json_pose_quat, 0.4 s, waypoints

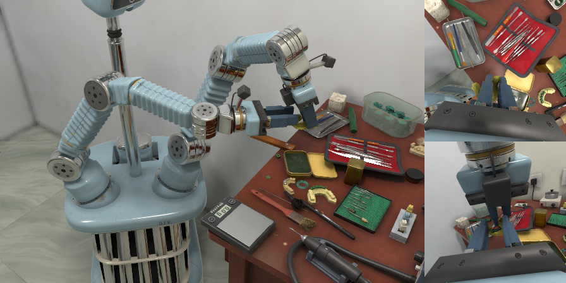R 354 443 965, 4 100 -1, 100 -4 0, 30. L 369 490 954, 0 38 -93, 100 -1 0, 16. Camera 1174 104 1506, -80 13 -58, 17 99 -1
{"right": {"position": [0.354, 0.443, 0.965], "rotation": [0.487, -0.514, -0.493, -0.505], "gripper": 0.030}, "left": {"position": [0.369, 0.490, 0.954], "rotation": [0.134, -0.697, -0.691, -0.136], "gripper": 0.016}}

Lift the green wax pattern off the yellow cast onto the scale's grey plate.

{"right": {"position": [0.355, 0.447, 0.963], "rotation": [0.487, -0.514, -0.493, -0.506]}, "left": {"gripper": 0.000}}
